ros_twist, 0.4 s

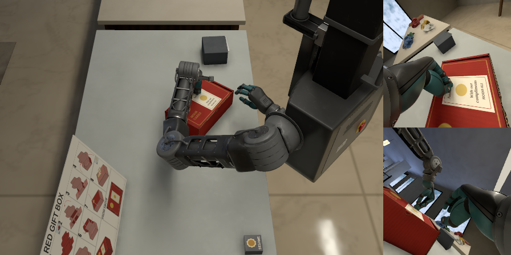R 392 -110 142, 89 -7 -46, 46 10 88, 19, tips 15 30 124, 24 64 125, 6 64 125, -10 40 66. L 558 -38 100, -8 -1 -100, -63 77 4, 0, tips 13 -41 123, 22 -48 125, 3 -49 125, -13 -51 122. Base. Camera -315 910 1416, 44 -46 -77, -72 -70 1

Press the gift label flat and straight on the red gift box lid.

right_twist: {linear: {x: 0.008, y: -0.051, z: 0.027}, angular: {x: 0.00, y: 0.00, z: 0.00}}
right_gripper: {position: 0.019}
right_thumb: {thumb_x: 0.000, thumb_y: 0.000, thumb_z: 0.000}
right_index: {index_x: 0.000, index_y: 0.000, index_z: 0.000}
right_middle: {middle_x: 0.000, middle_y: 0.000, middle_z: 0.000}
right_ring: {ring_x: 0.000, ring_y: 0.000, ring_z: 0.000}
left_twist: {linear: {x: -0.036, y: -0.006, z: 0.027}, angular: {x: 0.06, y: -0.09, z: 0.83}}
left_gripper: {position: 0.000}
left_thumb: {thumb_x: 0.000, thumb_y: 0.000, thumb_z: 0.000}
left_index: {index_x: 0.000, index_y: 0.000, index_z: 0.000}
left_middle: {middle_x: 0.000, middle_y: 0.000, middle_z: 0.000}
left_ring: {ring_x: 0.000, ring_y: 0.000, ring_z: 0.000}
cmd_vel: {linear: {x: 0.000, y: 0.000}, angular: {z: 0.000}}
